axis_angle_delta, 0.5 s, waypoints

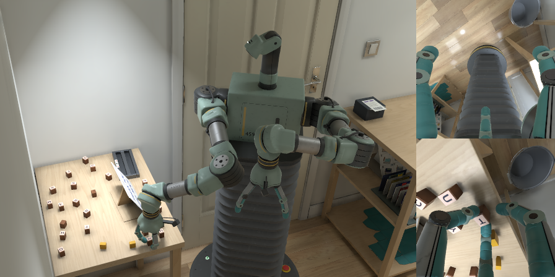R 392 -363 29, -10 -7 -99, 89 -45 -6, 27, tips 0 -19 146, 23 13 147, -16 10 147. L 487 22 358, 0 0 -100, 50 -87 0, 142, tips 0 82 147, 71 -41 147, -71 -41 147. Base. Camera 1648 -18 1361, -82 -10 -56, -14 99 4

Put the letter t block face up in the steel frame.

right position: -6.4 -3.5 9.5; rotation: -0.71 -0.32 -0.63 1.8; gripper: 1.2; thumb: 0.0 0.5 -0.2; index: 0.1 0.0 0.0; middle: 0.4 -0.7 -0.3
left position: 0.0 0.1 0.0
base: 0.0 0.0 0.0
